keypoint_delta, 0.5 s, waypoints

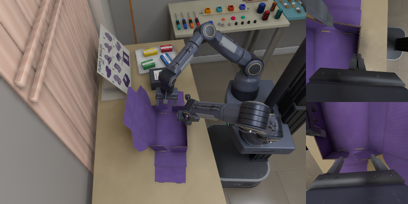R 20 1034 704, -3 100 0, -100 -3 4, 86. L 126 1080 617, -3 96 26, 100 4 -4, 3. Base. Camera 1928, -4 82 57, 100 5 0

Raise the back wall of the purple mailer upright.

R518513498501497501510502501 L499500500494501501502501500 B500500500
